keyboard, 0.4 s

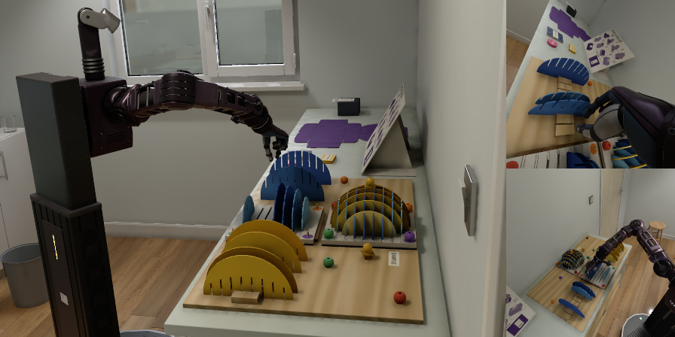R 39 504 1725, 3 100 1, 75 -3 66, 3, tips 18 27 105, 18 51 105, 5 33 54, -8 32 49, -18 32 46. Base. Camera 683, -2 30 95, 100 6 0

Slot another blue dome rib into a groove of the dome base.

> d40 r1 w58 k1 q24 j1
